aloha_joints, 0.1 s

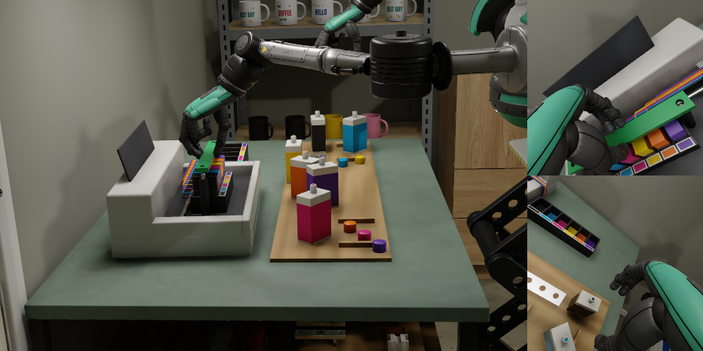R joints 58 110 -40 118 96 -58 17, 430 -432 244, -1 0 -100, 100 0 -1, 63, tips 15 8 124, 23 86 126, 6 86 125, -10 40 66, -22 39 59. L joints 98 20 -89 66 60 -67 57, 691 63 149, 1 -2 -100, -100 -7 0, 18, tips 15 -29 124, 24 -62 126, 6 -62 125, -10 -42 56, -22 -42 51. Torso joints 225. Base. Camera 433 1466 528, 10 -95 -29, -99 -9 -4
[1.715, 0.348, -1.560, 1.157, 1.048, -1.162, 0.990, 0.19, 0.015, -0.029, 0.124, 0.024, -0.062, 0.126, 0.006, -0.062, 0.125, -0.010, -0.042, 0.056, -0.022, -0.042, 0.051, 1.014, 1.921, -0.703, 2.066, 1.684, -1.019, 0.301, 0.66, 0.015, 0.008, 0.124, 0.023, 0.086, 0.126, 0.006, 0.086, 0.125, -0.010, 0.040, 0.066, -0.022, 0.039, 0.059, 0.225, 0.000, 0.000, 0.000]

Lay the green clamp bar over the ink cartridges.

[1.708, 0.349, -1.556, 1.154, 1.052, -1.154, 0.990, 0.04, 0.017, -0.053, 0.116, 0.022, -0.049, 0.121, 0.005, -0.052, 0.120, -0.010, -0.042, 0.056, -0.022, -0.042, 0.051, 1.015, 1.922, -0.704, 2.066, 1.685, -1.018, 0.300, 0.65, 0.015, 0.008, 0.124, 0.024, 0.086, 0.126, 0.006, 0.086, 0.125, -0.010, 0.041, 0.066, -0.021, 0.039, 0.059, 0.225, 0.000, 0.000, 0.000]
